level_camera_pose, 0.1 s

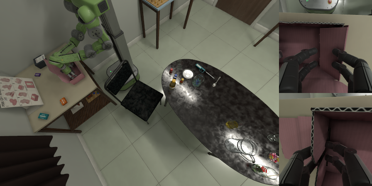R -961 1076 763, -18 97 18, 66 26 -71, 0, tips 19 -7 145, 18 5 144, -18 4 144, -18 -7 146. L -841 1008 609, 0 100 -1, 62 0 -78, 34, tips 18 23 145, 18 -27 147, -18 -28 147, -18 24 145. Base. Camera 1092, -12 93 34, 99 13 0
R260769441482597518566526429000t500500500i500500500m500500500r500500500 L290752402500600499562500422034t500500500i500500500m500500500r500500500 B500500500

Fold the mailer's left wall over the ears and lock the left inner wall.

R260771441482597519566526429000t500528481i500462472m500462471r500542467 L290747402500600500562500422042t500507502m500499500r500505501
